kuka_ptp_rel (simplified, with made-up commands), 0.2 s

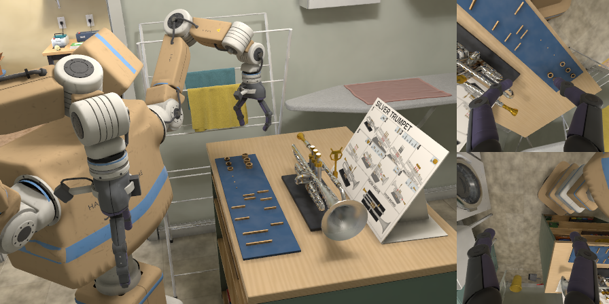R joints 165 27 -124 106 -84 61 28, 296 -259 319, 0 0 -100, -57 82 0, 126, tips 0 -74 146, 0 74 147. L joints 17 137 -9 118 -75 44 103, 216 507 224, 0 1 -100, -98 18 0, 70, tips 0 44 144, 0 -43 145. Torso joints 466. Base. Camera 728 -716 784, -40 80 -44, 91 42 -6

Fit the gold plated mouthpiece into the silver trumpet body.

R: PTP_REL {A1 0.04, A2 0.05, A3 0.04, A4 0.07, A5 -0.01, A6 0.01, A7 0.04}
L: PTP_REL {A1 0.45, A2 -0.26, A3 -0.25, A4 0.42, A5 0.08, A6 -0.15, A7 -0.14}
L: GRIP(70.3)
